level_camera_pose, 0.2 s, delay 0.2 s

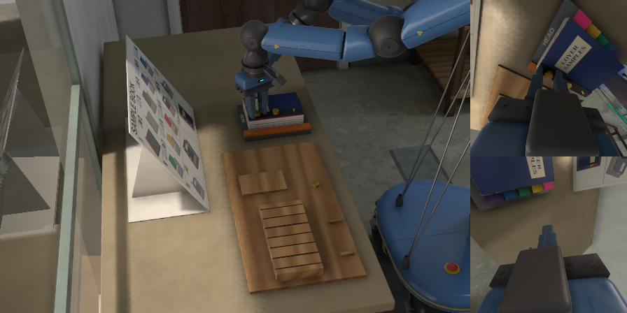R 46 1000 1603, -63 76 -15, -76 -64 -11, 0. L 9 1033 1420, 0 100 0, 86 0 50, 25. Base. Camera 1109, -3 64 77, 100 5 0
R511750651437576485424436489000 L502758605500600500586500550025 B500500500

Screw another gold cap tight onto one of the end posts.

L502759605500600500510500600025
